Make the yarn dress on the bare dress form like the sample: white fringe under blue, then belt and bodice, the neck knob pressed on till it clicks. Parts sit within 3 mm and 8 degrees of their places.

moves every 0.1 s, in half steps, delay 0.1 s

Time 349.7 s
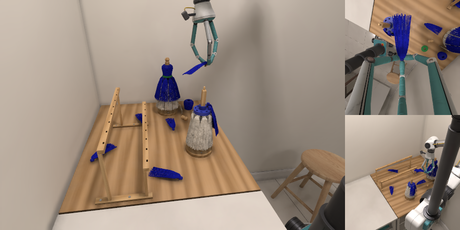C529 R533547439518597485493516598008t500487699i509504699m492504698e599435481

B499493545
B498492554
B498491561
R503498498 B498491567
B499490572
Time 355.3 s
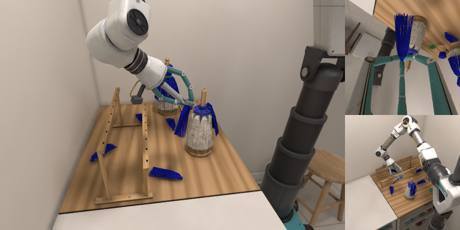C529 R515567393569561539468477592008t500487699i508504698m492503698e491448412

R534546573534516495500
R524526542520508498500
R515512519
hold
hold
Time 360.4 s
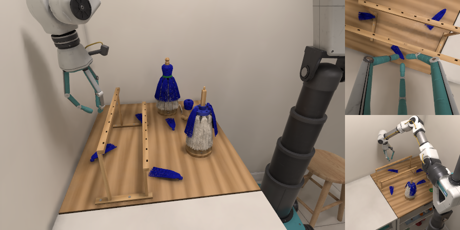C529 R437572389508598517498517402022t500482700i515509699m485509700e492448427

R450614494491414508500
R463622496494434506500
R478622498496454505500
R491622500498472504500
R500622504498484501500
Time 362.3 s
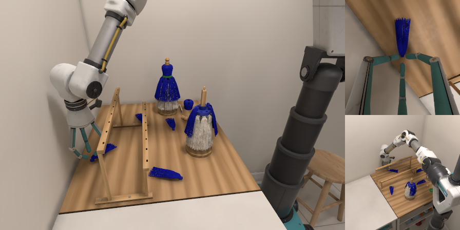C529 R426617388496599510555511417022t500482700i515509699m485509700e487478414

R499536503
R502536503
R502530503
R502520503t500503500i498499501m503499500
R504512502t500504499i497498499m504498499
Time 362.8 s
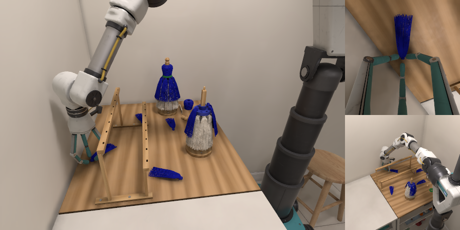C529 R425624388496599510556510418021t500483700i515509699m486508700e488485411

R504506502501500502500t500508497i491495497m510494496
Rt500501500i499499500m500499500
Rt500498501
hold
Rt500502500i499499500m501500500
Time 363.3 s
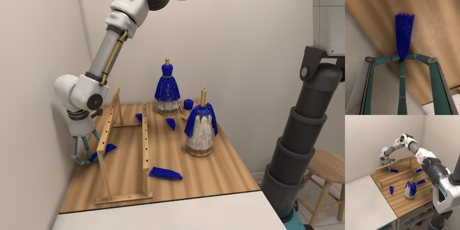C529 R425625388495599510556511418015t500486699i512507699m488506699e488486411

Rt500502499
Rt500506498i493496497m507496497
Rt500499500i500501500m503498500
Rt500503499i496497498m503498499
Rt500507498i491494497m507496498
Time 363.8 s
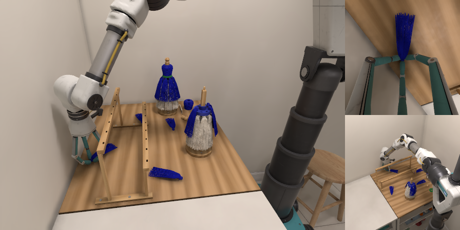C529 R425625388495599510556511418011t500487699i511507699m491505699e488486411

R504494502t500511496i487491495m511494495
R504488502
R504480500t500509497
R505462497
R507448496
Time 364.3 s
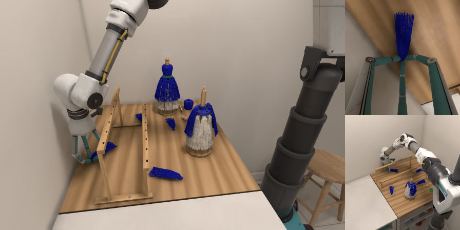C529 R425624388495599510556511418007t500489698i509506699m493504698e488485411

R505452497i489491495
hold
hold
hold
hold
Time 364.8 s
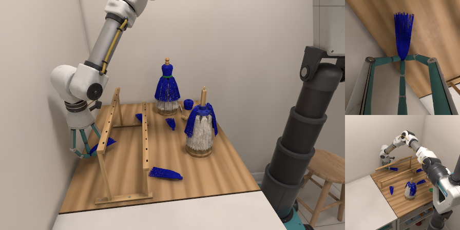C529 R425618387495599510556511418007t500489698i509506699m493504698e487479414

hold
R504464500505496502500
R505432497512490505500
R503392494520486507500i490490495
R502370492525482507500
R501356490528482505500
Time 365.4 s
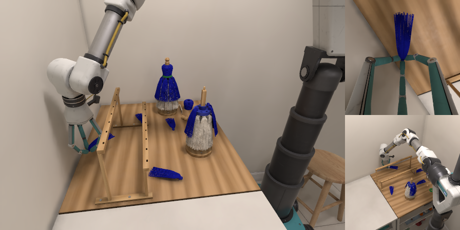C529 R425610387493599515559516421007t500489698i510506699m493504698e487474416

R502356492529486502500
R508366493528494500500
R515378494525504500500
R536392498524526505500
R559406499522548510500
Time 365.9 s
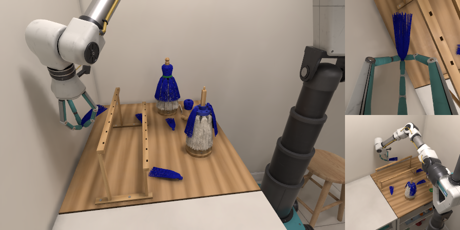C529 R426583386489594532564531430007t500489698i510505699m494504698e488463420

R582426502523570519500
R599444504521584525500
R610464507520590532500
R612476508521592537500i489490495m508495497
R614484507521592541500
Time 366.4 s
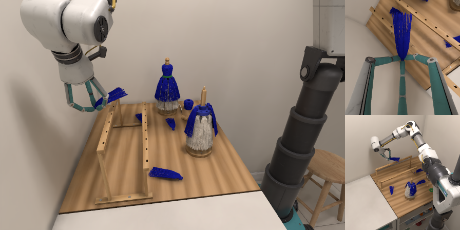C529 R441569388496588548524548415007t500489698i510505699m494504698e489459421

R615490508523592544500
R615496508524590546500
R613500509525588548500
R613502509526584550500
R612502508528582553500
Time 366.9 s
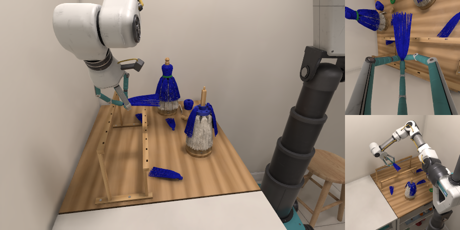C529 R463567390504579561458556429007t500489698i510505699m494504698e488459420

R612500508529580555500
R612500508531578558500
R613502509532576560500
R613504509534574559500
R612504510535572561500m507495497
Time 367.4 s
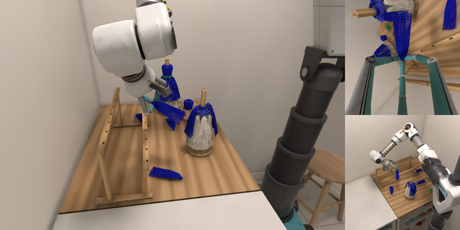C529 R486567392511570571412540475007t500489698i510505699m494504698e488464417

R610506511536568563500
R611508513538566566500
R613510516539564568500
R612518524540560567500
R607524531538554563500
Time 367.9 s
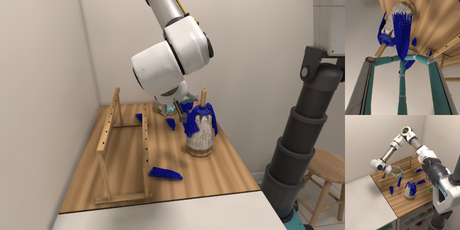C529 R508568395518558579403498524007t500489698i510505699m493504698e487472413

R588528533531542551500
R566528531522530538500
R541520523
R521510513506508510500
R508502507i489489495m506496497
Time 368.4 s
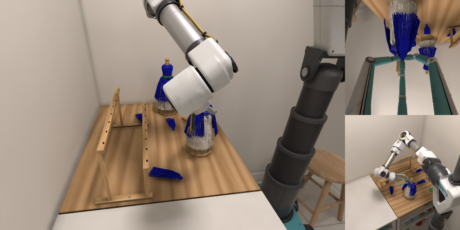C529 R524573401523549584420461545007t500489698i510505699m493504698e487480410

hold
hold
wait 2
R502500503
hold
hold
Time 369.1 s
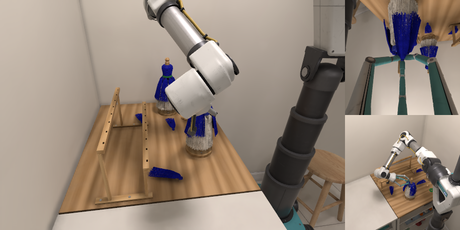C529 R525573402523548584421459545007t500489698i510505699m493504698e488481410

hold
R506502503499502507500
R512506505500502509500t501509497m505496498
R513508506500502509500
R509508504
R506508503
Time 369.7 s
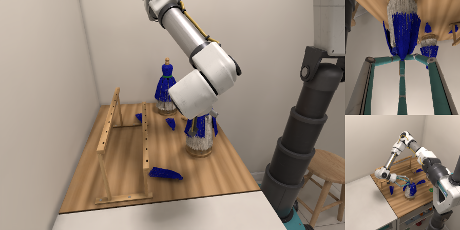C529 R526575402522549584423456546007t500489698i510505699m493503698e488482410

R504510502
hold
hold
hold
hold
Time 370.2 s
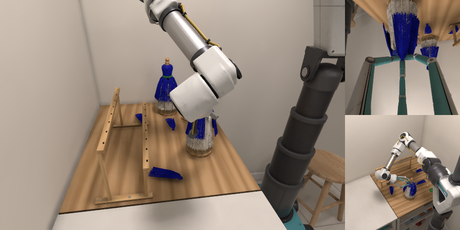C529 R526576402522549584423456546007t500489698i510505699m493503698e488483410

hold
hold
hold
hold
hold
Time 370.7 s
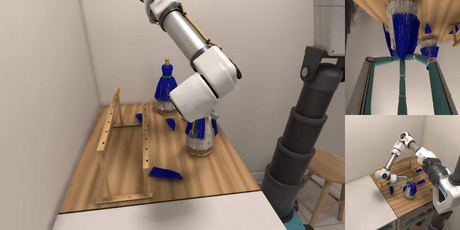C529 R526576402522549584423456546007t500489698i510505699m493503698e488483410

hold
hold
hold
hold
hold
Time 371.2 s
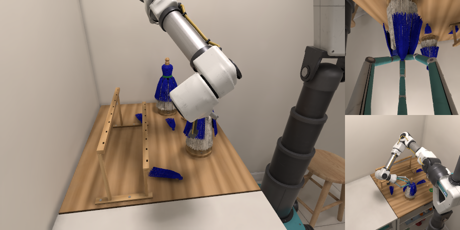C529 R526576402522549584423456546007t500489698i510505699m493503698e488483410

hold
hold
hold
hold
hold
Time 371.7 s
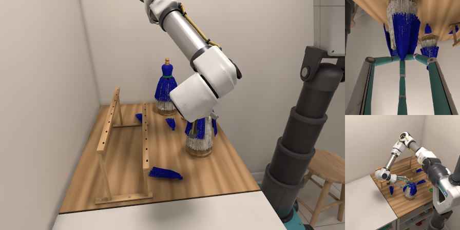C529 R526576402522549584423456546007t500489698i510505699m493503698e488483410

R501500502
R501504502t501507498i491491496m503497499
Rt500502500i497497499m501499500
Rt500499500i501500500m499500500
R503498501i501501500m499501500
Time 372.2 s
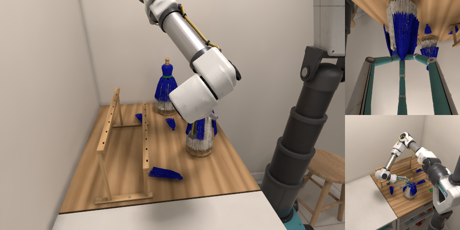C529 R526577402522549584423456546008t500488699i510505699m493504698e488483410

Rt500501500i499500500m501500500
R502494495t500501500i500499500m500500499
R500490488t500497500i502501500m497501500
R497484479t500497499i503501499
R492478470498498497500
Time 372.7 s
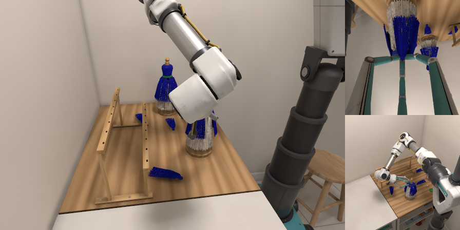C529 R526576401522549584423456546013t500486699i512506699m491504698e488483409

R477474467486484480500t500499500i502501500m497503501
R460472474475470459500t500499501i501501501m496503501
R449476492462456441500t500499501i501501501
R447486512456446431500t500499501
R450496529454440427500i500501500
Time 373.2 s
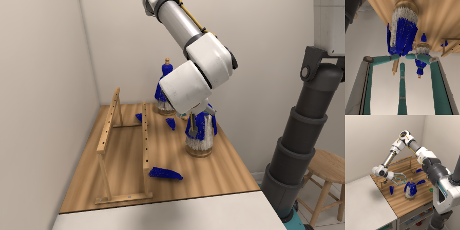C529 R519573396520556580409480537020t500483699i515508699m486508699e487480410

R452504541454434427500e503416542
R455510546455430429500m499501501
R461516552454428432500
R465522556455426433500
R470526561455422436500
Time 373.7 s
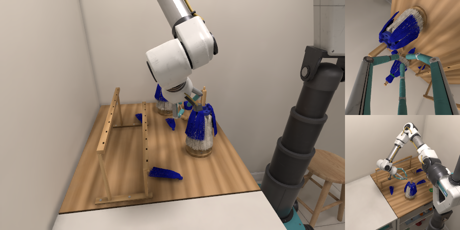C529 R509575403517570570406532491022t500483700i515509699m485509700e488463418

R473528561457418440500
R476530562457416441500
R477532561458414446500
R478534563459412448500
R480536562461410451500
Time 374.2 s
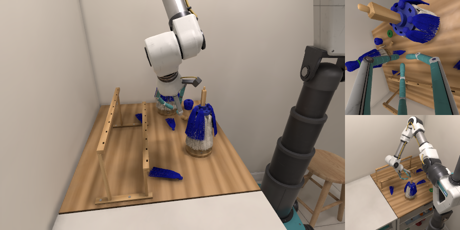C529 R503583414514582556446554435022t500483700i515509699m485509700e491448425

R484536562463408454500
R490540559463406459500e514472520
R496542558465404462500
R503548558465402467500
R507550556467402470500
